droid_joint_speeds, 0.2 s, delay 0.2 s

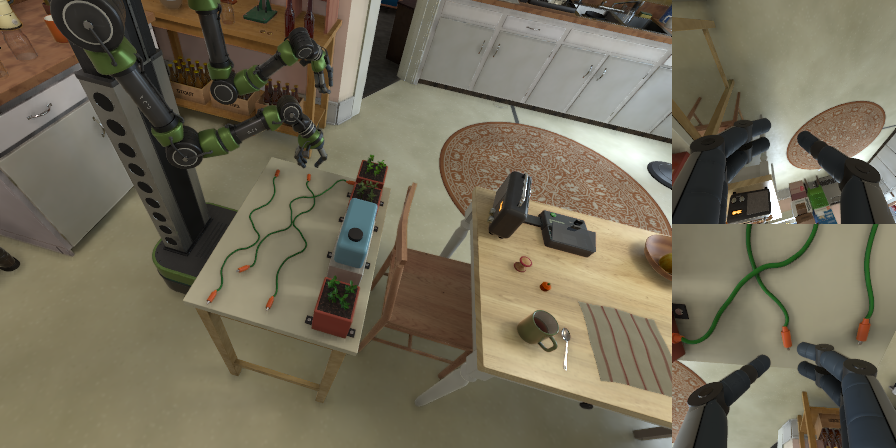R joints -35 9 104 -13 -73 -154, 504 56 86, 1 9 -100, -98 -18 -3, 29, tips 0 -24 145, 12 23 147, -12 22 146. L joints 15 -3 134 -40 -87 -122, 462 410 203, 35 18 -92, 12 96 23, 29, tips 0 23 145, 12 -23 146, -12 -23 146. Torso joints 654. Base. Camera 742 -834 877, -7 63 -77, 96 25 12

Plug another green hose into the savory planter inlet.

[0.00, 0.00, -0.01, 0.00, 0.01, 0.00, 0.77, 0.000, 0.000, 0.000, 0.000, 0.000, 0.000, 0.000, 0.000, 0.000, 0.00, 0.00, 0.00, 0.00, 0.00, 0.00, 0.77, 0.000, 0.000, 0.000, 0.000, 0.000, 0.000, 0.000, 0.000, 0.000, 0.000, 0.000, 0.000, 0.00]
